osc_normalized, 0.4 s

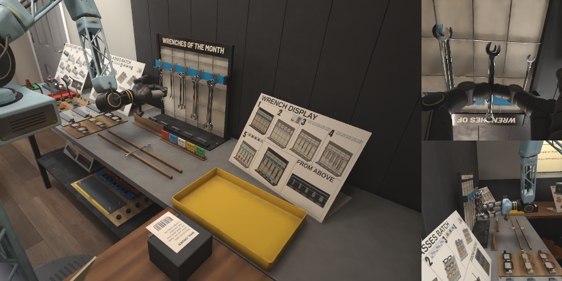R 714 -9 1060, 99 -10 -3, 10 99 0, 0, tips 0 -13 157, 30 110 168, 0 9 160, -30 110 168. Camera -171 -827 1437, 75 46 -48, 53 -84 3

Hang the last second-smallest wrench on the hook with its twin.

[0.121, -0.016, 0.056, 0.000, 0.000, 0.000, 1.00, 0.000, 0.000, 0.000, 0.000, 0.000, 0.000, 0.000, 0.000, 0.000, 0.000, 0.000, 0.000]
